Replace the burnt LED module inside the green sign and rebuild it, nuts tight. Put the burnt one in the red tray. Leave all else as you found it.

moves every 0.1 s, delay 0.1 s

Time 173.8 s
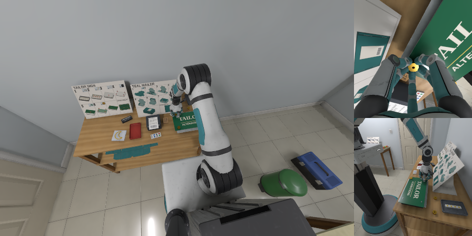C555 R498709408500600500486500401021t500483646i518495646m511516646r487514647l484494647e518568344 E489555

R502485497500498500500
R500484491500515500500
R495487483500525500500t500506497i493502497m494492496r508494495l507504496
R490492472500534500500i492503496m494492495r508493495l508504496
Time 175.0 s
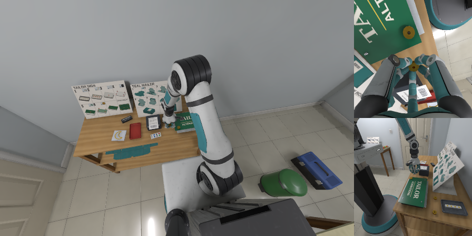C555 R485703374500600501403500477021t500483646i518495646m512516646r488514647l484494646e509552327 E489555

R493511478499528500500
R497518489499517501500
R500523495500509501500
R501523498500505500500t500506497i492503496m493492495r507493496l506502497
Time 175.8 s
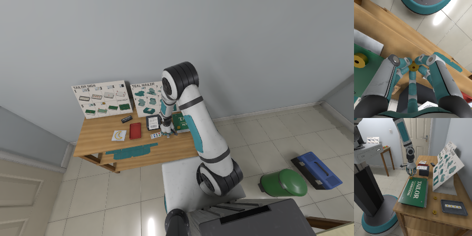C555 R482718366500600500402500518021t500483646i519495646m512516646r488514647l484494647e503561332 E489555

R501509500
hold
hold
hold
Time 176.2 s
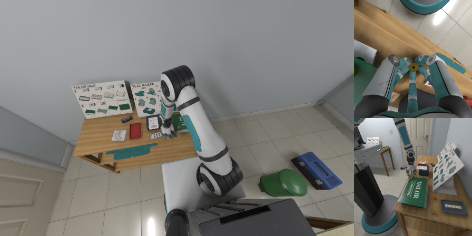C555 R482722366501600500402501521021t500483646i519495646m512516646r488514647l484494647e501565335 E489555

Rt500505497i493502496m494493495r506494496l505503497
Rt500502499i497501499m497497499r503498499l502501499
Rt500499500i501500500m500501500r500501500l500499500
R501498499
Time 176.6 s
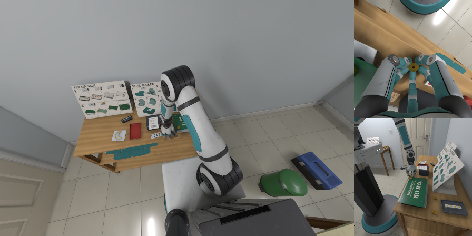C555 R482722366501600500402501521022t500483646i519495647m512517647r487515647l483494647e501565335 E489555

R501492499500503501500t500499500i501500500m500501500r500501500l499500500
R501482499500506501500t500499500m500500499r500501500
R501468500501511500500t500498500i502499500m501502500r499502500l497500500
R501459500500515500500t500494500i505498500m504505500r497505499l494498500
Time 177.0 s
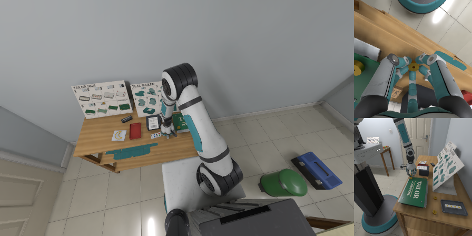C555 R482717366500600500404500527025t500481647i521494647m513518647r487516648l482493647e503562333 E489555

R503462500500523500500t500491500i508497500m506507500r496507499l491497500
R506472501500532500500t500490500i508497500m506507500r495508500l490497500
R509485503500543500500m503504500r497506500
R511494505499551500500m501501500
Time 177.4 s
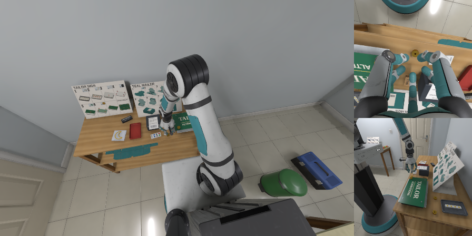C555 R484703367500600501429500570045t500470647i529491647m519525647r482524647l472490647e509550325 E489555

R512499505499554500500i501499500r500501500
R512499505500555500500
R512499504500555500500
R512499504500555500500
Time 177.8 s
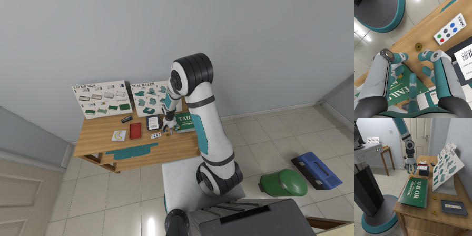C555 R488703369500600500493500600046t500469647i530491647m519525647r482525647l471490647e511550326 E489555

R512500504500555500500
R512500504500555500500
R513499504500555500500
R513499504500555500500
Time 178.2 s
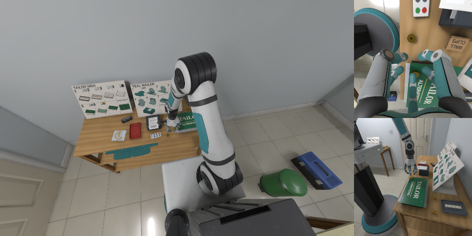C555 R493703371500600499569500573046t500469647i530490647m519525647r482525647l471490647e513550327 E489555

R512499505501555500500
R512500505501555500500
R512500504500555500500
R512499504500555500500
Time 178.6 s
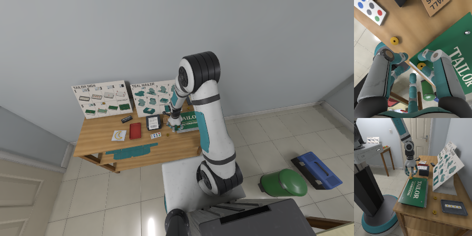C555 R498703373500600500600500498046t500469647i530490647m519525647r482525647l471490647e516550328 E489555

R512499505500555500500
R512499504500553500500
R511499503500545500500
R508499503500535500500
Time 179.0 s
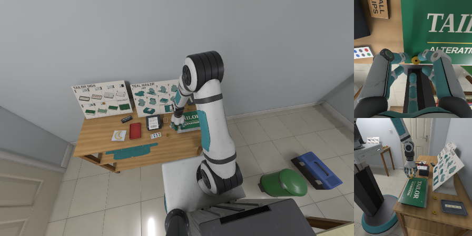C555 R503703375500600500568500427046t500469647i530490647m519525647r482525647l471490647e519550330 E489555

R505500501500520500500
hold
R501499499
hold
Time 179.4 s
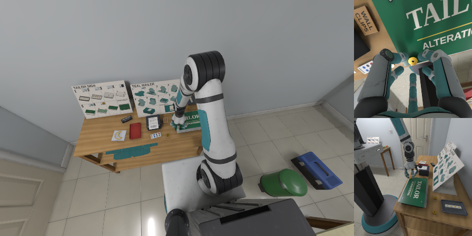C555 R504703376500600500548500412046t500469647i530490647m519525647r482525647l471490647e520551330 E489555

hold
R501499500500500500500
hold
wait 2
R501502499t500504500i496501500m498497500r502497500l504502500
